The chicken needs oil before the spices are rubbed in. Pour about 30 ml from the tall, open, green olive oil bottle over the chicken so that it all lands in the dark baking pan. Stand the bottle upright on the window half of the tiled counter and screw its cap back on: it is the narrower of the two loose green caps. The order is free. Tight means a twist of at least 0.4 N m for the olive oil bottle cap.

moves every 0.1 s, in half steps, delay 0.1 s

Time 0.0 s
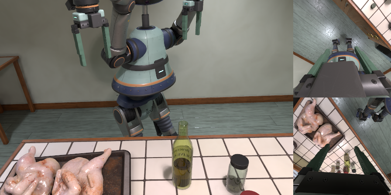C529 R457560419501600500573500568080e476525483 L545566496500600500427500432080e565527561

hold
R500494500 L500494500
R500480500e500482500 L500480500e500482500
R500464500e500464500 L500464500e500464500
R500454500e500456500 L500454500e500456500
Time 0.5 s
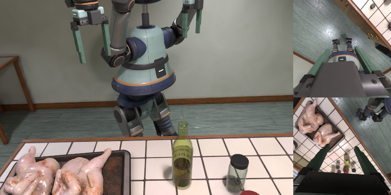C529 R457555419501600500573500568080e476521483 L545561496500600500427500432080e565524561

R500454500e499458499 L500454500e499458499
R500462500e501458501 L500462500e500458500
R500478500e503466503 L500476500e503466503
hold
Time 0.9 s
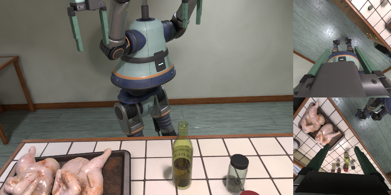C529 R457547419501600500573500568080e476513483 L545553496500600500427500432080e565515561

hold
hold
hold
hold
R506506500503504497500
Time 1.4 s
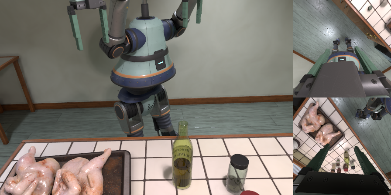C529 R457547419501600500573500568080e476512483 L545553496500600500427500432080e565515561

R514516496505510491500e506508487
R521528495508516488500
R525534493510520485500
R531540493513522482500
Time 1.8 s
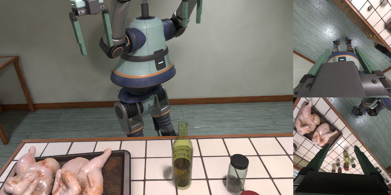C529 R461553418509599505580490560080e477514480 L545553496500600500427500432080e565515561

R534544492516526479500
R535544491517526481500
R535544491517526481500
R535542491519528479500
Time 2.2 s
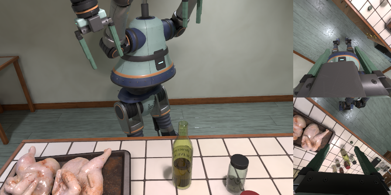C529 R468562416525596514586472542080e477518474 L545553496500600500427500432080e565515561

R534538492519528479500e487512478
R531536493519528482500e488510481
R528534493519528482500
R528530493517526481500
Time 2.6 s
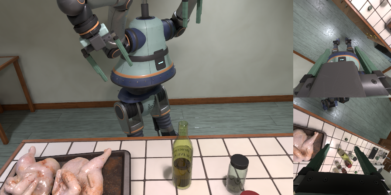C529 R475570414542588520587455518080e475521469 L545553496500600500427500432080e565515561

R528528493517526481500e484506485
R525526493519528482500e482504490
R522522493517528483500
R521518495517528483500
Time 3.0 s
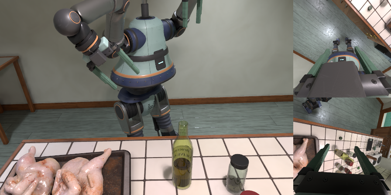C529 R481576413558579521581442493080e472522466 L545553496500600500427500432080e565515561

R521516495517528481500
R518516495517528481500
R517514493517528481500
R514510494516528482500
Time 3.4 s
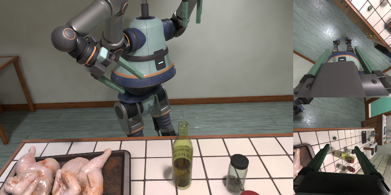C529 R485579411573567517568434469080e470523464 L545553496500600500427500432080e565515561

R514508494516528482500
R512504495516526482500e483496501
R511504494517528481500
R508504494516528479500
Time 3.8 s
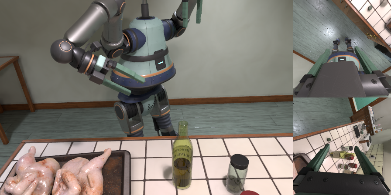C529 R488580410584554509550431448080e468523464 L545553496500600500427500432080e565515561

R508504494516528479500
R508502494516528479500
R508502494516528479500
R508504494516528479500
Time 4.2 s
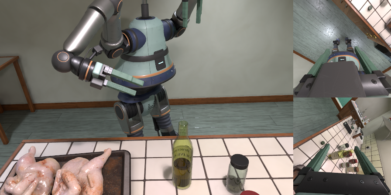C529 R489581409592539496526432432080e466522465 L545553496500600500427500432080e565515561

R507504493517526481500
R507506493517526481500
R508508491517526481500
R508510491516526479500
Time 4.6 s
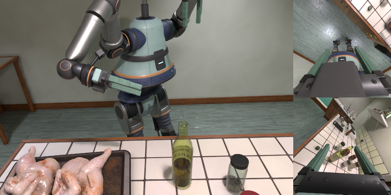C529 R491582407595527482502439421080e464522465 L545553496500600500427500432080e565515561

R509514490516528479500e486498498
R511518488517526481500e487500497
R512522487517526481500e490506494
R515530486517526481500
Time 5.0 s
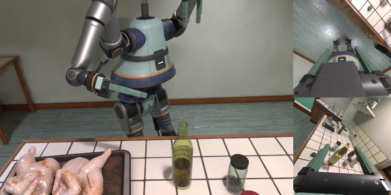C529 R493586404593515465476451416080e462522464 L545553496500600500427500432080e565515561

R518536486520526480500
R520544483520526480500
R523550480520526480500
R527558479519526482500
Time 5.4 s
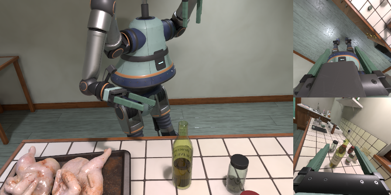C529 R498595400586508450454469417080e460527459 L545553496500600500427500432080e565515561

R531564477519524482500e510548461
R530568476516524482500e583566464
R528570474515524484500e649590480
R533568478513522485500e662604502
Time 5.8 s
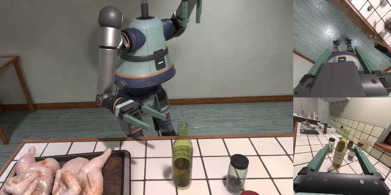C529 R504609395577504436437487424080e477541453 L545553496500600500427500432080e565515561

R531562480510520482500e633604516
R523552483508516485500e596590521
R516538488505512488500e556560518
R509522492504508493500e532536512
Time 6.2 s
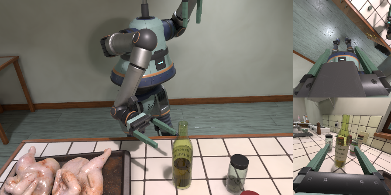C529 R510621392569500428428499431080e498559456 L545553496500600500427500432080e565515561

R503508497
hold
hold
hold
hold
